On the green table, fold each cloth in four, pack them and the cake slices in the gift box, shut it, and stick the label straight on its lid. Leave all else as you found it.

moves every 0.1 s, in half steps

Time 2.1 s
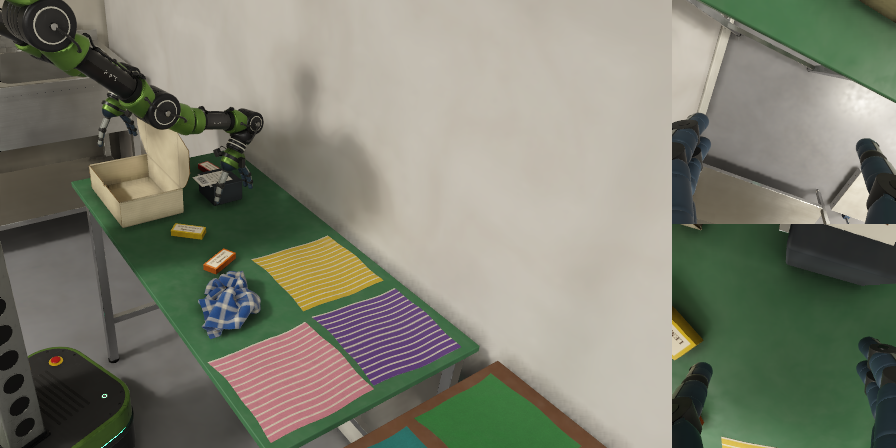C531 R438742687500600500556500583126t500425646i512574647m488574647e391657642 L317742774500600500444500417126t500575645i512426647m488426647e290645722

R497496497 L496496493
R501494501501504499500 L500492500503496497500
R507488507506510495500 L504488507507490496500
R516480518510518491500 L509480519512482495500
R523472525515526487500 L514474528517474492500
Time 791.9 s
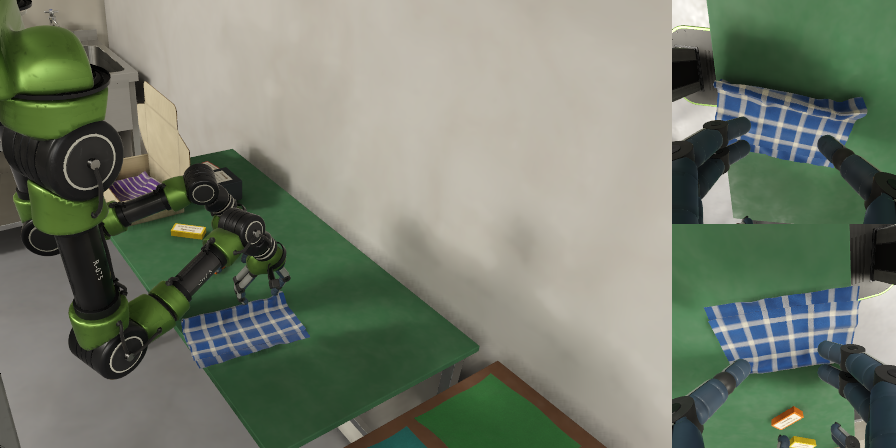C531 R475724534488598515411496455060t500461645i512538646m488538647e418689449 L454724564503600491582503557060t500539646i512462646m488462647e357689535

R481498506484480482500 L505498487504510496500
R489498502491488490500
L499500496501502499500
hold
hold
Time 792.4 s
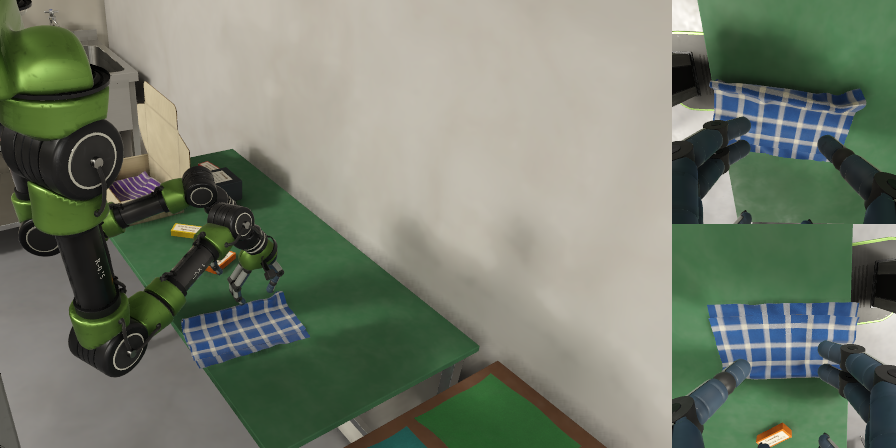C531 R473724535495600507415500447060t500461645i512538646m488538647e417689449 L455724562504600493585500553060t500539646i512462646m488462647e356689535

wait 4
R500500497
hold
hold
hold
R496508501 L502508496
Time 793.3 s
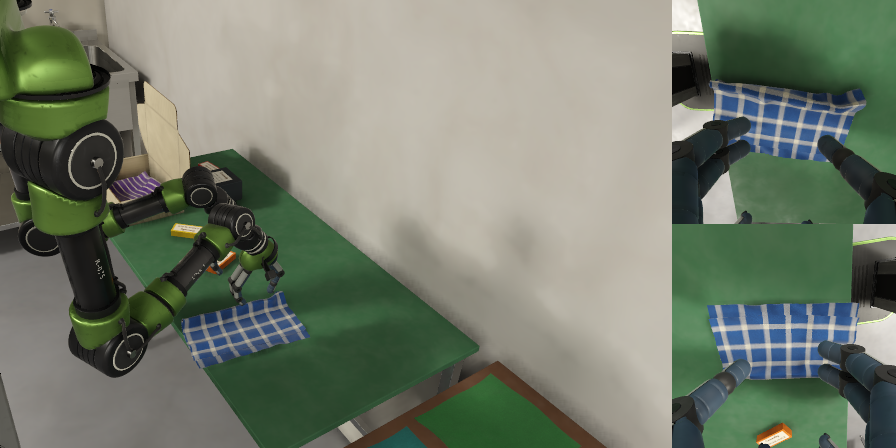C531 R473724535495600507415499447060t500461645i512538646m488538647e417689449 L455724562504600493585500553060t500539646i512462646m488462647e356689535

R493520504t500505500i500496500m500496500 L505520493499502499500t500495499i500504500m500504500
R491536508503502500500t500502500i500497500m500498500 L509536489t500497500i500502500m500502500
R490548509t500507499i500494500m500495500 L511548485497502497500t500493499i500505500m500505499
R491556511503502500500t500499500i500499500m500499500 L512556484497504497500t500500501i500500501m500501500
R490560509503502500500t500499500 L512560484496504498500t500501500m500499500
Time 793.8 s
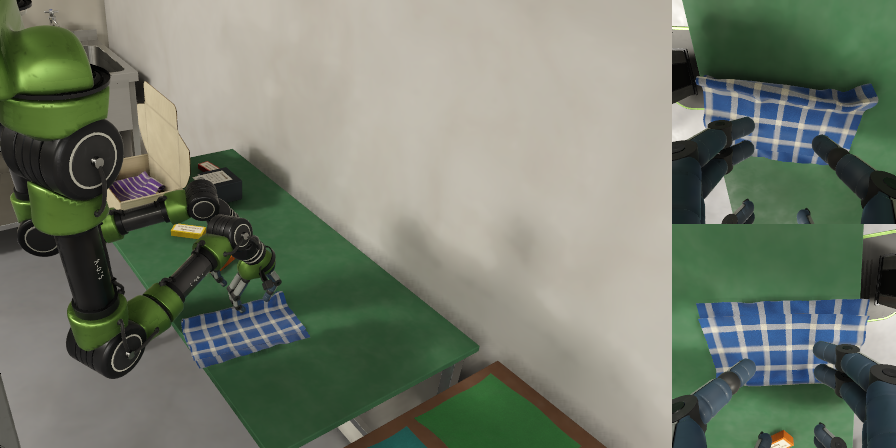C531 R471733537495599509415500448052t500465645i512534646m488534647e417689449 L457733560505599491586500552052t500535645i512465647m488466646e356689535

R490562509503504500500m500501500 L512560484496504498500i500499500
R490562509504504502500i500501500 L511560485497504497500m500499500
R490562509503504500500 L508560488
R491560508503504500500 L506562489499504499500
R491560508500504500500 L505562490
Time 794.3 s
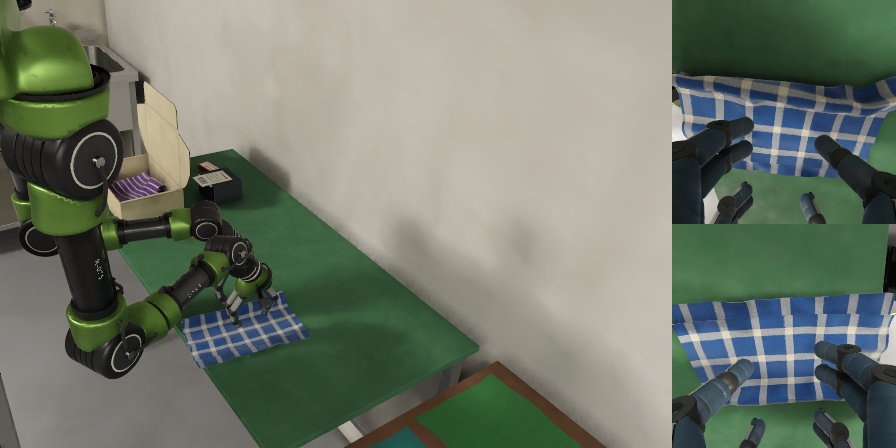C531 R470745539494599510413500450055t500464645i512535646m488535647e416689448 L459745557506599490587500550055t500536645i512465647m488465646e357689535

R493562507500504500500 L505562490500504500500
R494562505500504500500 L503562492500504500500
R496562501 L502560496
R497552500 L500552497
R499540499 L499540499
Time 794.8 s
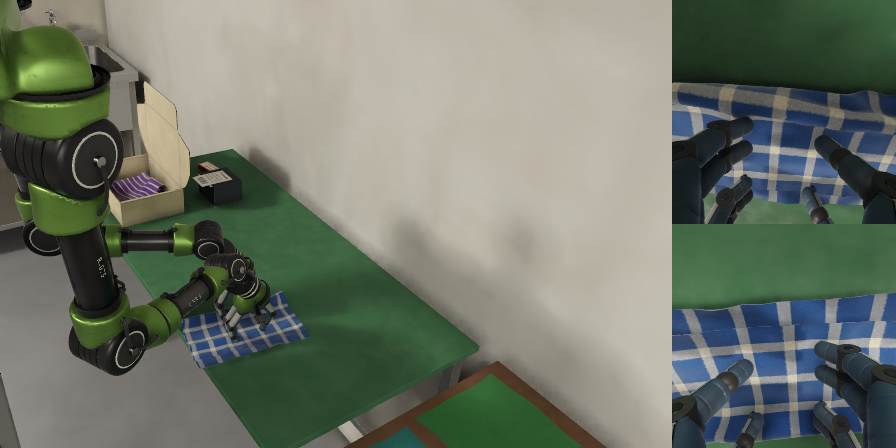C531 R469759540494599510412500452055t500464645i512535646m488535647e417689450 L460759556505599489588501548055t500536645i512465646m488465646e358689535

R497522500 L499524499
hold
hold
R499500499
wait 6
R499500499 L500500497
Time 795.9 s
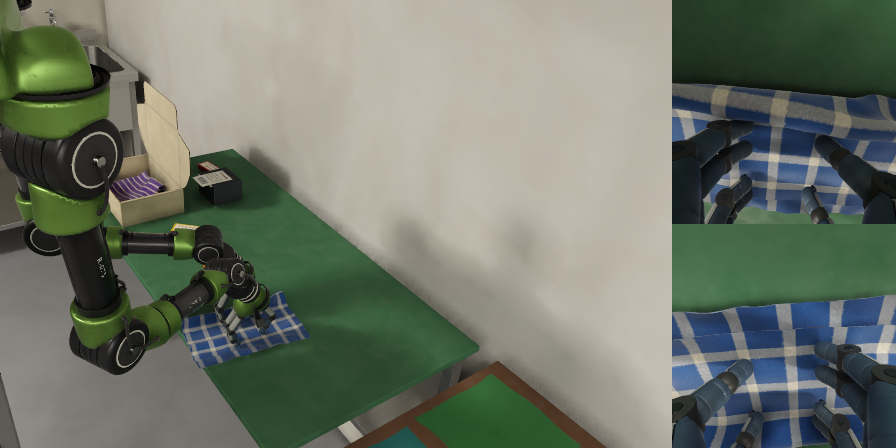C531 R469761540494599510412500452055t500464645i512535646m488535647e417689450 L460761556506599489588500548055t500536645i512465646m488465646e359689535

R499502499 L500504497
R499504499 L500506497
R500506500 L499508499
R499506501 L499508499
R499506501 L497508497
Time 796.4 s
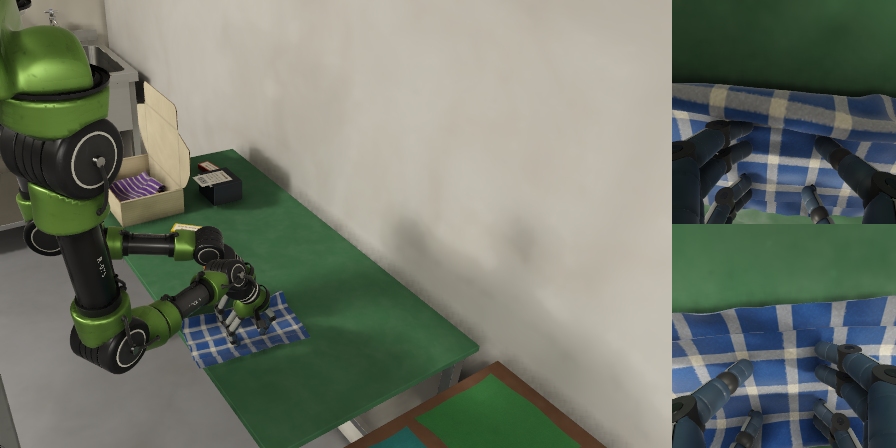C531 R469762540494599510412500452055t500464645i512535646m488535647e418689451 L461762556505599489588500548055t500536645i512464646m488465646e360689535

hold
Li500500501
hold
R499504499501502499500
Ri500500501
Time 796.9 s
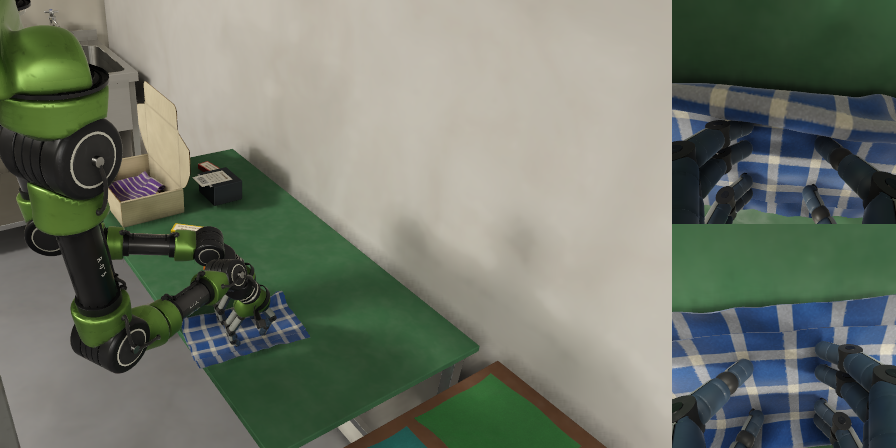C531 R469762540494599510412500452055t500464645i512536646m488535647e418689451 L461762556505599489588501547055t500536645i512465646m488465646e360689536

Ri500500501
Li500499502
hold
Rt500504500i500496501m500496500 Lt500496500i500503501m500504500
Rt500505500m500495500 L499506499500500497500t500495500i500505500m500505500
Rt500505500i500495501m500495500
Rt500505500i500495500m500495500 Lt500495500m500505500
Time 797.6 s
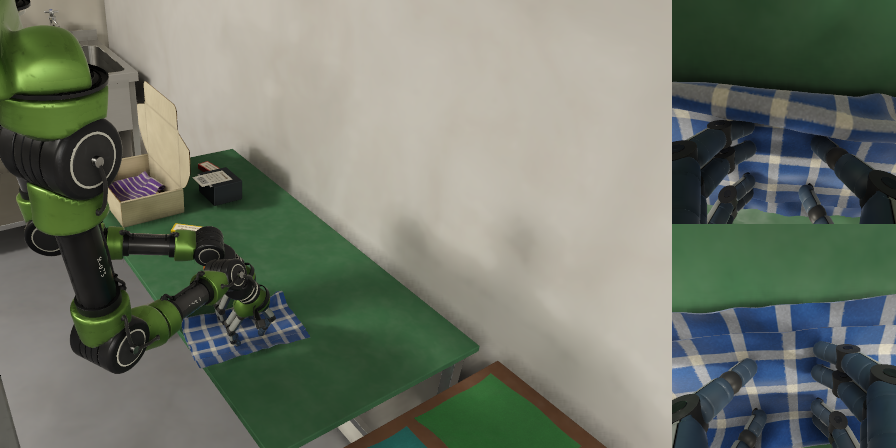C531 R469762540494599510412500453048t500468645i512534646m488531647e418689451 L461762556505599489588500547048t500532645i512466646m488468646e360689536

R499506499t500505500m500495500 Lt500495500i500504500m500505500
Rt500505500i500495500m500495500 L497506500i500504501m500505500
Rt500505500m500495500 Lt500495500i500499501m500505500
Rt500505500i500496501m500495500 Lt500496500i500499501m500505500
Rt500505500i500496501m500495500 Lt500496500m500505500
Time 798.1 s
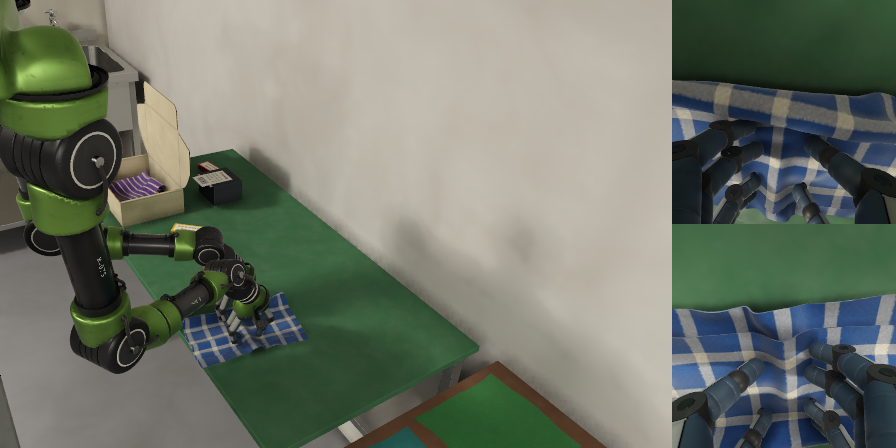C531 R469762540494599511412500453036t500475645i512530646m488524647e418689451 L461762556506599489588500547037t500525645i512467646m488475646e360689535

Rt500505500i500496501m500495500 Lt500496500m500505500
Rt500505500i500496500m500495500 Lt500496500m500504500
Rt500505500i500496500m500495500 Lt500496500m500504500
Rt500505500i500496500m500495500 Lt500496500m500504500
Rt500505500i500496501m500495500 L496506498t500496500m500504500
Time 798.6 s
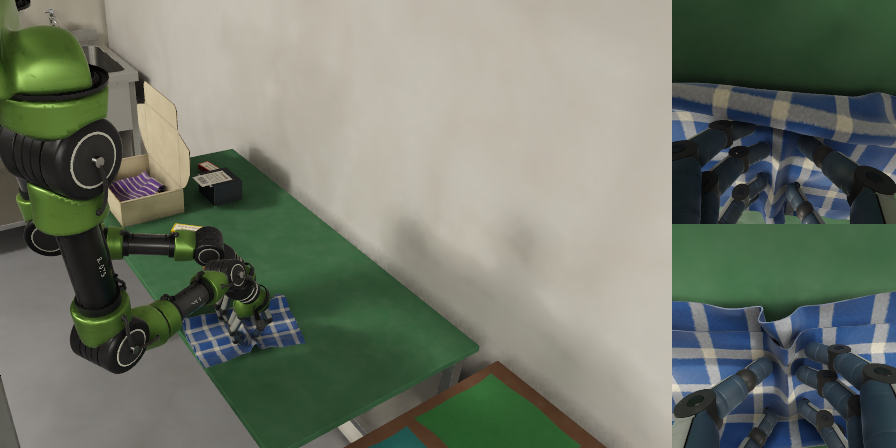C531 R469762541494599511412500453023t500482645i512526646m488517647e418689451 L461762556506599489588500547029t500520645i512467646m488481646e360689535

Rt500505500m500495500 Lt500496500m500504500
R497508497t500505500i500496501m500495500 Lt500496500m500504500
Rt500505500i500496501m500495500 Lt500496500m500504500
R499506499t500505500i500496501m500495500 Lt500496500m500505500
R500506497t500505500i500496501m500494500 L496508498t500496500m500505500
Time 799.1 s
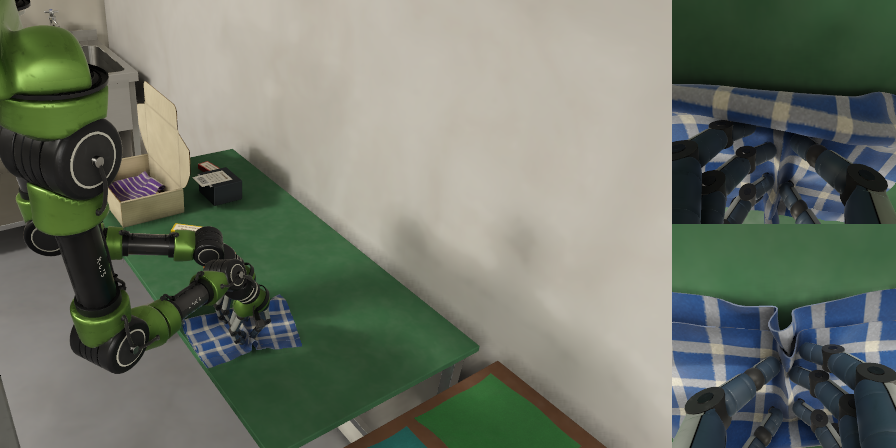C531 R469762541495599511412500453011t500489646i512521646m488511647e418689451 L461762556506599489588500547020t500514645i512467646m488487646e360689535

Rt500505500i500496501m500494500 Lt500496500m500505500
Rt500505500i500496500m500494499 Lt500496500m500505500
Rt500506500i500495500m500493499 Lt500496500m500505500
Rt500502499i500495500m500492499 L497506500t500495500m500506500
Ri500495500m500497499 Lt500495500m500506499
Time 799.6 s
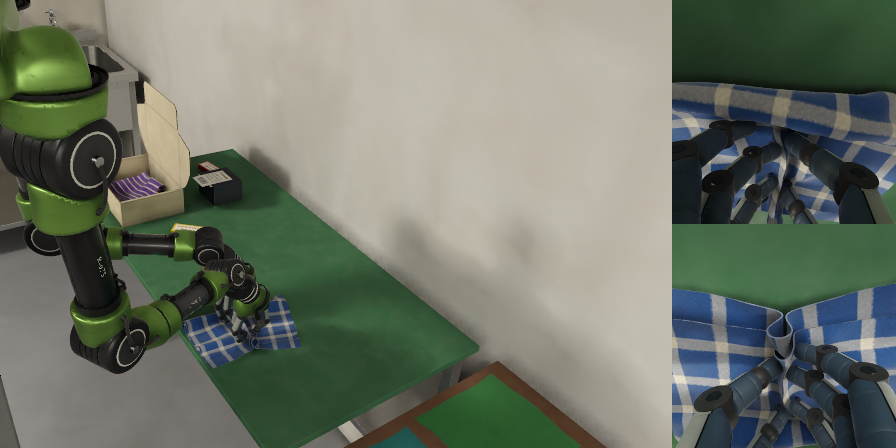C531 R469762541495599511412501453004t500492647i512517647m488508649e418689451 L461762556506599489588500547012t500509646i512468646m488492648e360689535

Ri500495500 Lt500495500m500507499
R497506497i500495500 L496508498t500494500m500503499
Ri500495500 Lt500494497i500503500m500507497
Rt500502499i500495500 L496508498t500483490i500513498m500517492
Ri500495500 Lt500474483i500522495m500525487
Ri500499500m500497499 Lt500472481i500522494m500527485
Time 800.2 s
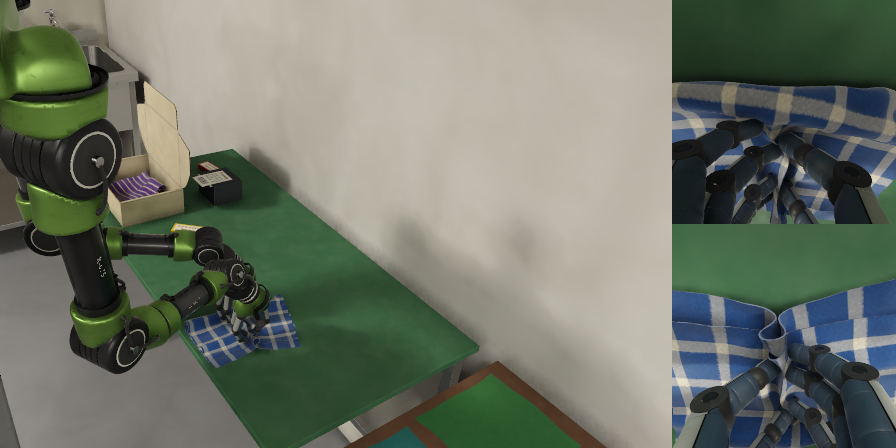C531 R469762541495599511412501453003t500490646i512512647m488507648e418689451 L461762556506599489588500547002t500504644i512477644m488492648e360689535

Rt500513494i500492496m500489495 Lt500474483i500514496
Rt500523487i500484492m500481490 Lt500475484m500529485
R499506496t500530481i500478489m500475486
R499506496t500529482 Li500507498
hold
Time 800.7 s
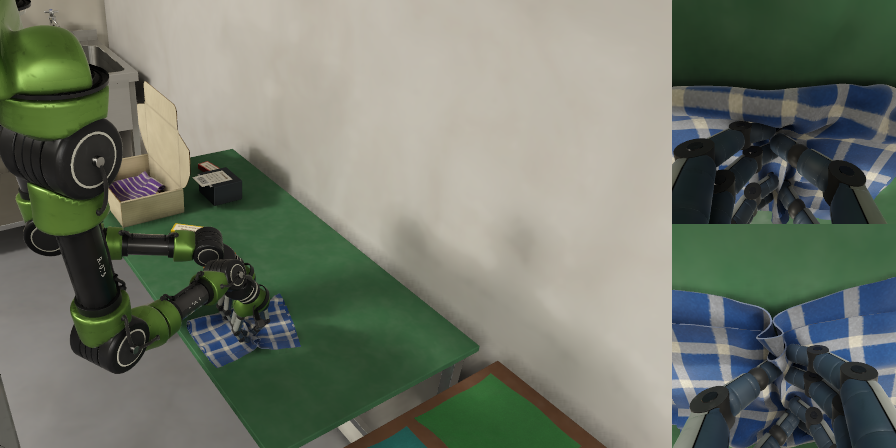C531 R469762541495599511412501453000t500492645i512509645m488507647e418689451 L461762556506599489588500547000t500497641i512484643m488491648e359689535

L496508498i500509497m500531484
R499508496 Lt500480487
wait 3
L496508501i500510496m500531484
hold
R499506496
hold
Lt500479486
R499508496
hold
Lm500532483
hold
hold
R500506494 L496504501t500484489i500508497m500527486
R500504494 L496502501t500505499i500497500m500506494
R499502496 L494496503t500529504i500485503m500482499
